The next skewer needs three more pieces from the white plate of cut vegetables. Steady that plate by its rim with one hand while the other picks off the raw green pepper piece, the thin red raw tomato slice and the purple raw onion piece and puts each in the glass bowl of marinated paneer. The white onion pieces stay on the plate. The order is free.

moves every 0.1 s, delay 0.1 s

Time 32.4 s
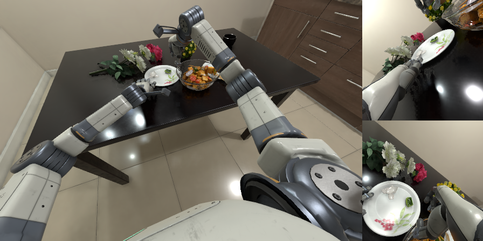C554 R490576393492599509473489596027t516518607i516576607m506544574r490540566l479539560e541555318 L461606358496596526516527405030t555396574i527357597m504347602r483355597l460378585e420573272

R483508517499517506500
R484513515499517506500
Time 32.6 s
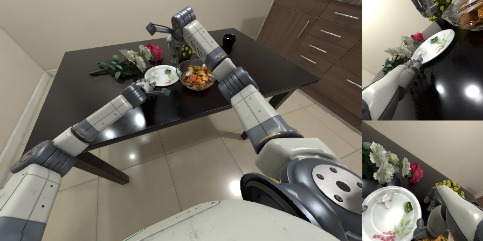C554 R486577397490599509487489599027t516518607i516576607m506544574r490540566l479539560e534553318 L461606358496596526516527405030t555396574i527357597m504347602r483355597l460378585e420573272

R487517513500517505500
R492519508500515504500
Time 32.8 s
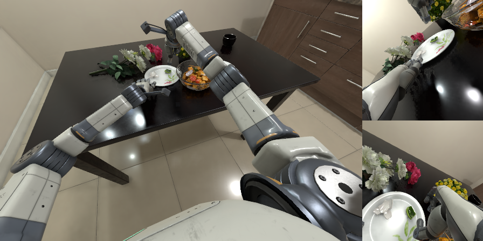C554 R482580400487599510500490599027t516518607i516576607m506544574r490540566l479539560e528552317 L461606358496596526516527405030t555396574i527357597m504347602r483355597l460378585e420573272

R497519504500512503500
R499514501500507502500
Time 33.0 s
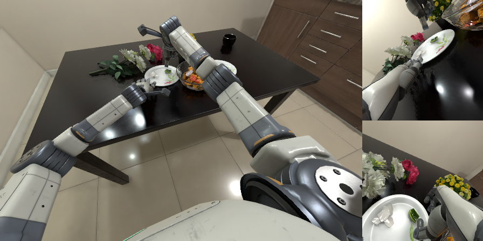C554 R481584401485598511511490599027t516518607i516576607m506544574r490540566l479539560e525553316 L461606358496596527516527405030t555396574i527357597m504347602r483355597l460378585e420573272

hold
R500500500
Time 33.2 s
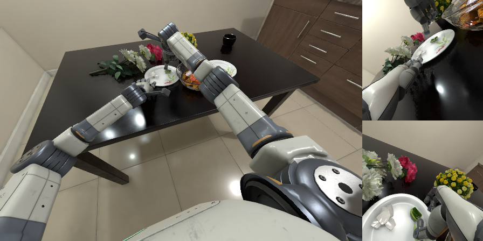C554 R481586401484598512515490598027t516518607i516576607m506544574r490540566l479539560e525553316 L461606358496596527516527405030t555396574i527357597m504347602r483355597l460378585e420573272

Li499502503m500499500
R500501501
